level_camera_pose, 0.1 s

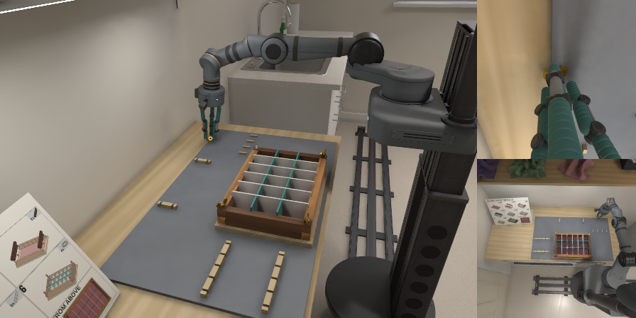R -133 633 1287, -9 100 1, 90 8 44, 27. Base. Camera 671, -2 50 86, 100 3 0
R467658572491600501590508544027 B500500500

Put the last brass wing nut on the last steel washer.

R466660572491600501589508544027
